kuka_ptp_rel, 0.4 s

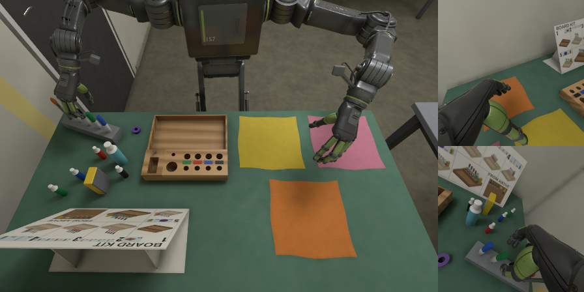R joints 84 116 -86 124 71 -56 36, 312 -520 160, 0 0 -100, 93 -38 0, 45, tips 15 17 124, 24 77 126, 6 77 125, -10 40 66, -21 39 60. L joints 76 68 -69 101 -88 54 -147, 522 256 204, -5 -46 -89, -99 11 0, 96, tips 15 12 123, 21 -106 124, 4 -106 125, -13 -107 122, -28 -104 102. Torso joints 396. Base. Camera 858 -33 760, -51 0 -86, 4 100 -2

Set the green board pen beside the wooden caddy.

R: PTP_REL {A1 -1.01, A2 -0.18, A3 -3.04, A4 -0.31, A5 -2.64, A6 3.34, A7 1.41}
R: GRIP(27.6)
R: SET_thumb({thumb_x 0.5, thumb_y 10.4, thumb_z -2.0})
R: SET_index({index_x -0.5, index_y -7.1, index_z -1.5})
R: SET_middle({middle_x 0.0, middle_y -6.0, middle_z -1.0})
